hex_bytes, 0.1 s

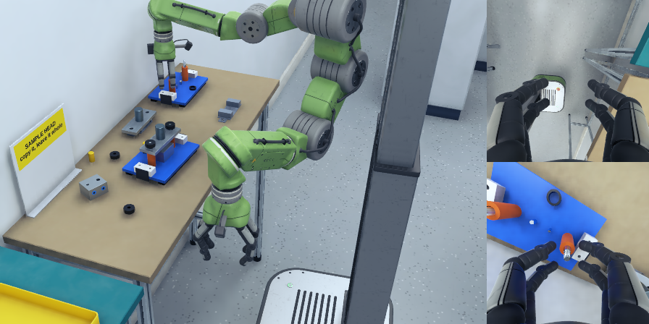R -238 888 1737, 0 100 0, 19 0 -98, 34, tips 19 -25 146, 18 25 146, -18 25 147, -18 -24 147. L -18 850 892, 0 100 0, -99 0 17, 60, tips 18 38 147, 18 -38 147, -18 -38 147, -18 38 147. Base. Camera 1836, 1 57 82, 100 -2 0

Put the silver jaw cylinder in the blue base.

8067FE76D800800800BC7800800800800800800800800800800800800800800800800800800859800800800800800800800800800800800800800800800
